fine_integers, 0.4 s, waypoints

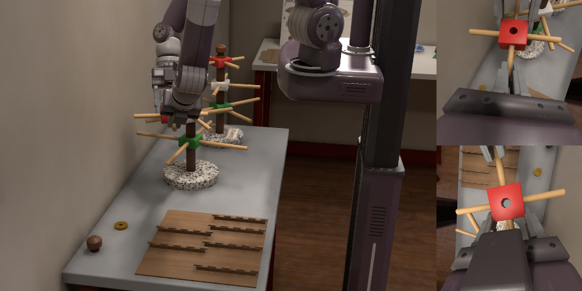R 439 99 256, -14 47 -87, 96 30 0, 57. L 402 206 269, 33 -63 -70, -94 -30 -17, 11. Base. Camera 70 1538 763, 15 -91 -38, -99 -17 1
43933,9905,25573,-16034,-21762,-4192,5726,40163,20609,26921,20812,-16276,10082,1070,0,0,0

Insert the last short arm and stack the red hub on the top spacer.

43755,10289,25633,-15815,-21742,-4303,4729,40448,19855,26787,20620,-16174,10261,16,-9,21,0
